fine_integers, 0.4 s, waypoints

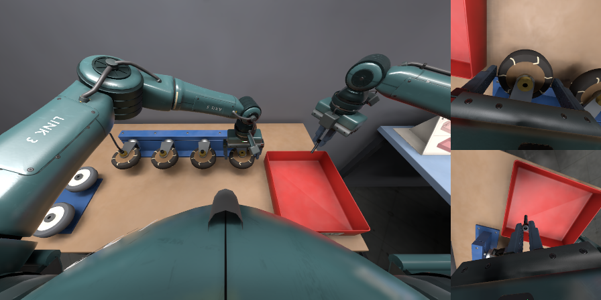R 440 -302 201, 0 0 -100, -87 -50 0, 12. L 464 -63 89, 1 -1 -100, -1 100 -1, 110. Base. Head 0 50. Camera 107 0 549, 64 0 -77, 0 -100 0
44006,-30247,20072,-27191,15727,-77,1197,46424,-6284,8899,-133,31362,-86,11000,0,0,0,10,8713

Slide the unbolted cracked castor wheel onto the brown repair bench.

43996,-30244,20089,-27189,15727,-78,0,46422,-6281,8099,-118,31343,-113,11000,-35,33,1,32,8708
